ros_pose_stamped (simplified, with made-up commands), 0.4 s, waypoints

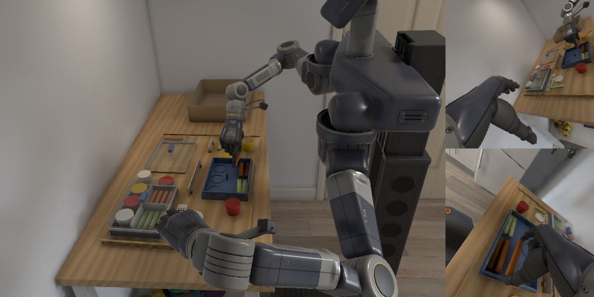R 377 -151 79, 0 -1 -100, 10 99 -1, 56, tips 16 -2 125, 15 94 126, 6 45 63, -10 42 56, -22 42 51. L 403 437 249, 26 -31 -91, -59 70 -41, 96, tips 15 12 123, 21 -106 124, 4 -106 125, -13 -107 122, -28 -104 102. Base. Camera 230 926 788, 15 -84 -52, -99 -14 -6
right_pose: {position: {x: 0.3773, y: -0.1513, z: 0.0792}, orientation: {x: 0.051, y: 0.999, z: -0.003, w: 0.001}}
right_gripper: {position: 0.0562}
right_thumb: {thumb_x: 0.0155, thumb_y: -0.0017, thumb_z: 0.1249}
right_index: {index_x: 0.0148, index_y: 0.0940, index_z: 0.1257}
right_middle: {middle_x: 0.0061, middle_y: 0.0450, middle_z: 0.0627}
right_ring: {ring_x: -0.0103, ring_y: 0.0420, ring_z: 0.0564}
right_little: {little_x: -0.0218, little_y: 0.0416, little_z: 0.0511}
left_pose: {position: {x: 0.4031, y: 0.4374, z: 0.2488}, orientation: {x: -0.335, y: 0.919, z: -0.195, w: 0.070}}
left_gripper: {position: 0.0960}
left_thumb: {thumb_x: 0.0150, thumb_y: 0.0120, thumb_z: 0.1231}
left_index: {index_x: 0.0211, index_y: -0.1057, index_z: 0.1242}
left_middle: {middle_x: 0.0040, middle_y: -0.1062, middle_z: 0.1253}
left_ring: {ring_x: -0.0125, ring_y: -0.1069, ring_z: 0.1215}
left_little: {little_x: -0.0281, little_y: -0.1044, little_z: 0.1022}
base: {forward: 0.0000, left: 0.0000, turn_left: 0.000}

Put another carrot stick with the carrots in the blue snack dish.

right_pose: {position: {x: 0.3780, y: -0.1322, z: 0.0644}, orientation: {x: 0.001, y: 1.000, z: 0.000, w: 0.002}}
right_gripper: {position: 0.0407}
right_thumb: {thumb_x: 0.0154, thumb_y: 0.0129, thumb_z: 0.1260}
right_index: {index_x: 0.0158, index_y: 0.0805, index_z: 0.1271}
right_middle: {middle_x: 0.0061, middle_y: 0.0445, middle_z: 0.0630}
right_ring: {ring_x: -0.0104, ring_y: 0.0430, ring_z: 0.0554}
right_little: {little_x: -0.0211, little_y: 0.0408, little_z: 0.0517}
left_pose: {position: {x: 0.4030, y: 0.4378, z: 0.2485}, orientation: {x: -0.335, y: 0.919, z: -0.196, w: 0.070}}
